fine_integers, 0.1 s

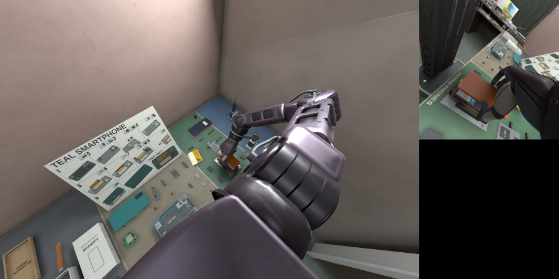R 257 -334 76, -8 1 -100, 0 100 1, 26, tips 14 13 91, 13 66 91, 6 37 54, -8 35 48, -18 34 44. Base. Camera 100 -52 708, 40 -38 -84, -69 -72 0
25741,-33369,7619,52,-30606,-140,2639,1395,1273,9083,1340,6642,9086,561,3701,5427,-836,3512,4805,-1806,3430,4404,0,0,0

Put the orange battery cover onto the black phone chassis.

25746,-33417,5588,174,-30240,48,1122,1339,1720,9012,1404,6170,8951,558,3701,5501,-878,3455,4848,-1754,3360,4385,0,18,0
